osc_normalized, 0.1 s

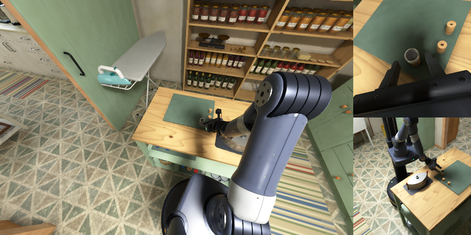R 476 243 873, 43 60 -67, 81 -58 0, 55. Base. Camera 5 190 1524, 51 29 -81, 49 -87 0

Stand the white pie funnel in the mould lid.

[0.024, 0.030, -0.037, 0.000, 0.000, 0.000, 0.00, 0.000, 0.000, 0.000]
